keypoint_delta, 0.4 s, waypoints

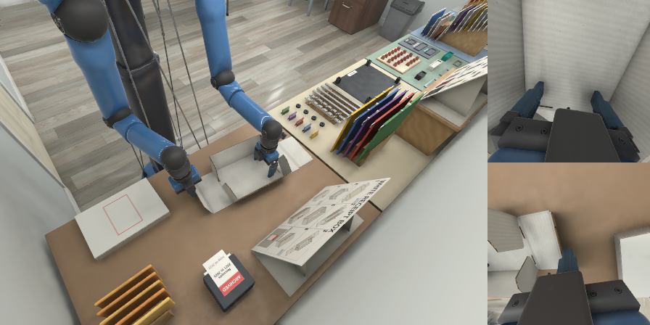R -130 839 461, 14 99 5, -83 15 -53, 0. L 151 899 635, 0 100 0, -54 0 84, 94. Base. Camera 914, 6 81 58, 100 -7 0

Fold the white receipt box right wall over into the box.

R521526507514494516507499511 L500514501496500505501500497
